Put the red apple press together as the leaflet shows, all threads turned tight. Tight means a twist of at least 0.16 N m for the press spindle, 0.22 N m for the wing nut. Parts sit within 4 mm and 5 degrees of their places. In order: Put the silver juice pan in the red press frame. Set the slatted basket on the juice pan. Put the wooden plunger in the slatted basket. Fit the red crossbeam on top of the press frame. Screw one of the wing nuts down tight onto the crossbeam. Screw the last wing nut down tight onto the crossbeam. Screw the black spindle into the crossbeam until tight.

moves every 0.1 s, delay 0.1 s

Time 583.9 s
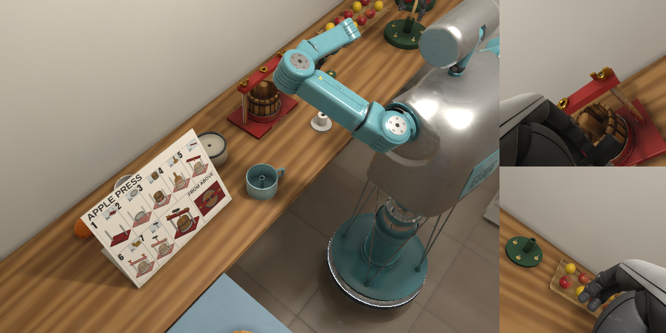C553 R651721602500600500441500581071t515504624i521589625m504589625e735690567 L549734536501600500591499459010t515468624i521442625m503444626e529679466

L461468513500507500500e494500486
L460467513500507501500
L460468513500507501500
L460468514501508500500
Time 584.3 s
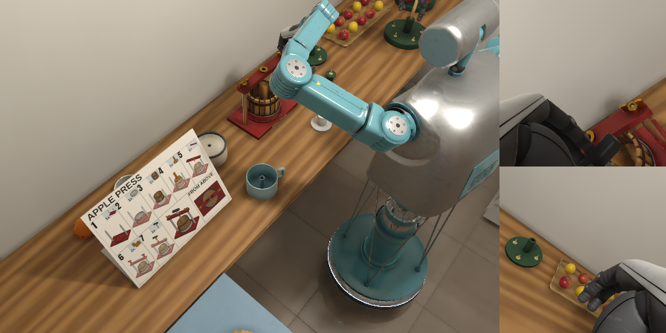C553 R651721602500600500441500581071t515504624i521589625m504589625e735689567 L532720541501600500586499449010t515468624i521442625m503444626e527678460

L461473514501508500500
L460482514500508501500
L468496511500507501500
L484511506500505500500
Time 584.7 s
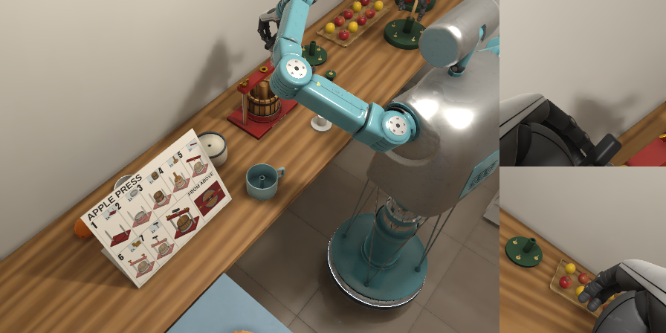C553 R651721602500600500441500581071t515504624i521589625m504589625e735689567 L515709547501600500580499440010t515468624i521442625m503444626e527677460

L496515502501503500500t501478492
L500509500501502501500
hold
hold
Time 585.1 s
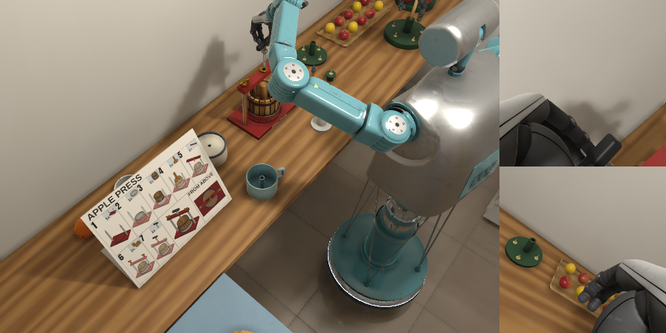C553 R651721602500600500441500581071t515504624i521589625m504589625e735689567 L511713548501600501576500435010t515468624i521443625m503444626e526681460

hold
L501502501499500501500
L501506502499500502500
L500509502499500502500
L500512501e500500500
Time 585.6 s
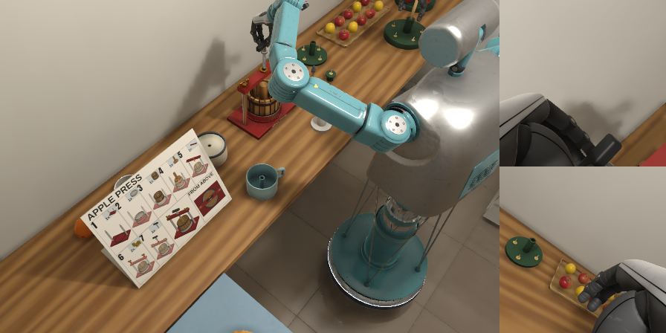C553 R651721602500600500441500581071t515504624i521589625m504589625e735689567 L511714548499600500576500435010t515468624i521443625m503444626e526681461

L500517500
L500522500
L500525500
L500524500
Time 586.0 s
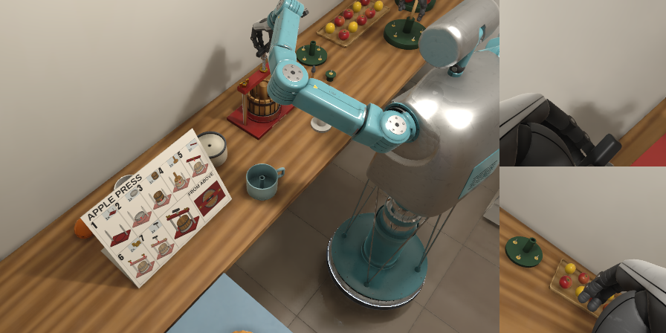C553 R651721602500600500441500581071t515504624i521589625m504589625e735690567 L511721549498600499576501435010t515468624i521443625m503444626e525683460

L500518500
L500511499t500478492m501510495
L500505500
hold
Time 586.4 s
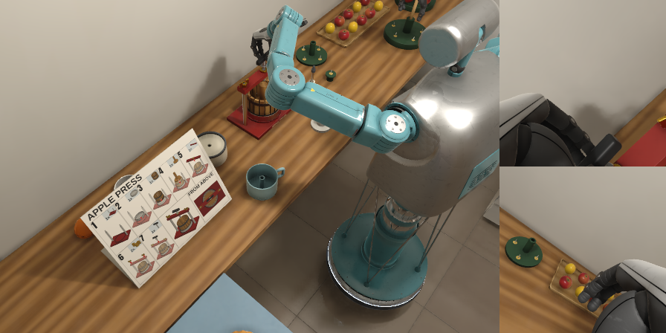C553 R651721602500600500441500581071t515504624i521589625m504589625e735690567 L511729549498600499576501435010t515468624i521443625m504444626e524686460

hold
L501500498500502500500t500489497i500508498m501505498
L501500497500503500500t501500500i500501500m500501500
Lt500501500i500499500m500499500
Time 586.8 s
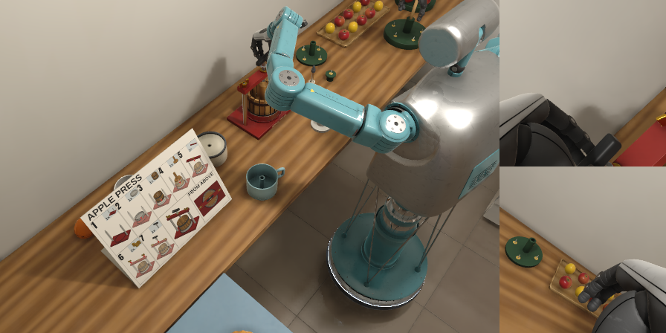C553 R651721602500600500441500581071t515504624i521589625m504589625e735690567 L511729549498600500575501434011t515468624i521442626m504443626e523687459

L501501498500501499500t499502500i500499499m500499499
L500501497t499502500i500499499m500498499
L498501497t499503500i500499499m500498499
L493501495499500499500t500508500i500492499m500489499
